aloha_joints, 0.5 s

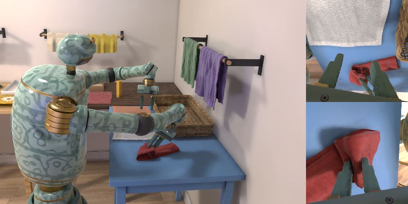R joints 90 -9 -87 43 161 -144 13, 470 21 45, -59 -10 -80, -79 -14 60, 17. L joints 89 59 -64 107 144 -117 -20, 471 251 161, -10 -33 -94, 95 -31 0, 47. Torso joints 236. Base. Camera 261 -1232 715, 15 93 -33, 99 -15 4
[1.545, 1.037, -1.114, 1.866, 2.519, -2.049, -0.350, 0.43, 1.564, -0.150, -1.515, 0.750, 2.805, -2.521, 0.223, 0.16, 0.236, 0.000, 0.000, 0.000]

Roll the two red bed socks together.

[1.545, 1.037, -1.114, 1.866, 2.519, -2.049, -0.349, 0.43, 1.580, -0.089, -1.490, 0.894, 2.744, -2.457, 0.252, 0.27, 0.236, 0.000, 0.000, 0.000]
